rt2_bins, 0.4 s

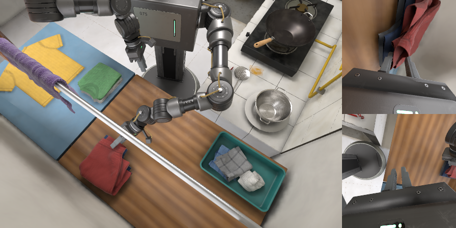R 329 -25 961, 23 25 -94, 96 9 26, 14. L 678 -74 843, 62 -60 -50, 48 -21 85, 34. Base. Camera 841 224 1751, -37 -9 -93, -22 98 -1

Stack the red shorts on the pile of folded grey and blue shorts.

0 128 128 128 128 128 128 222 110 143 132 129 130 126 177 128 128 128
